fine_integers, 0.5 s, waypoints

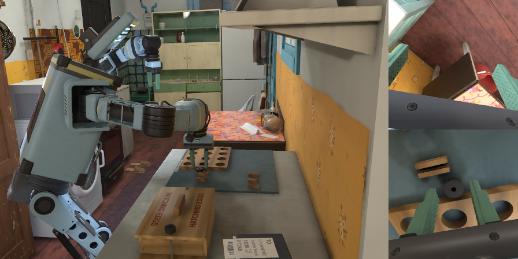R 425 -349 40, 0 -1 -100, -83 56 0, 41. L 430 168 295, 0 0 -100, 0 100 0, 110. Base. Camera -148 -1580 540, 40 88 -25, 91 -42 -3
42513,-34940,4037,14741,-27725,93,4051,43016,16843,29492,-12,-31414,11,11000,0,0,0

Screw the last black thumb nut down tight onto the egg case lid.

42502,-34904,2318,14740,-27730,92,4051,42996,16823,29521,-13,-31414,12,11000,0,-4,-1
